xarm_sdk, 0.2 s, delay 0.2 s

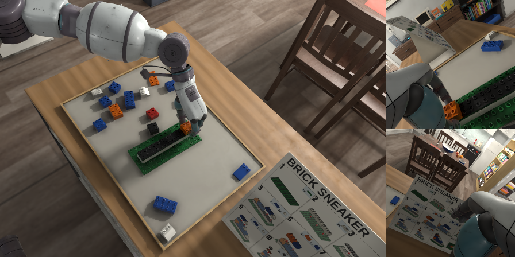R 672 -452 364, 0 0 -100, 100 0 0, 119, tips 21 -14 152, 30 130 154, 6 130 155. L 842 29 57, 0 -4 -100, -7 100 -4, 15, tips 22 -33 153, 23 -83 154, 9 -55 79. Base. Camera 505 -319 848, 37 36 -85, 82 -56 12
right.set_servo_cartesian([671.6, -452.3, 364.3, -180.0, 0.0, 90.0])
right.set_gripper_position(850)
right.move_thumb(21.3, -13.6, 151.9)
right.move_index(29.9, 129.6, 153.6)
right.move_middle(5.8, 130.3, 154.5)
left.set_servo_cartesian([841.5, 29.3, 57.2, -177.7, 0.0, -176.2])
left.set_gripper_position(110)
left.move_thumb(21.6, -33.4, 152.5)
left.move_index(23.3, -83.1, 154.4)
left.move_middle(8.7, -55.3, 78.7)
base.move(0.0, 0.0, 0.0)

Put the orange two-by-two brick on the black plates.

right.set_servo_cartesian([671.0, -452.3, 364.7, -180.0, 0.0, 90.0])
right.move_thumb(21.2, -13.5, 151.9)
left.set_servo_cartesian([844.2, 33.0, 84.4, -177.6, 0.1, -177.3])
left.set_gripper_position(145)
left.move_thumb(21.5, -29.5, 152.3)
left.move_index(22.8, -86.8, 154.5)
left.move_middle(8.7, -54.8, 80.2)
